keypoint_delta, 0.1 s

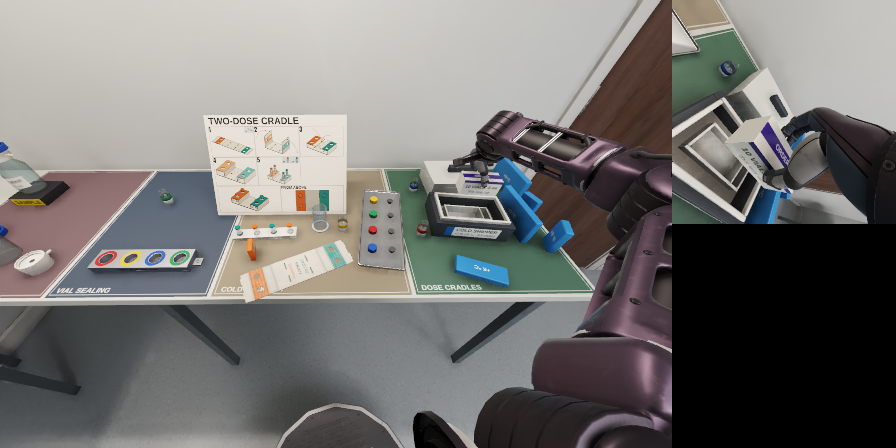R 390 377 533, 42 91 -5, 11 0 99, 39, tips 13 11 104, 21 62 105, 5 62 105, -9 36 47, -18 35 42. Base. Camera 550, 0 73 69, 100 0 0

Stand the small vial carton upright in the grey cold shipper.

R500511500501500514498500485t500515498i498492498m500494498r500499500l500500500 B500500500
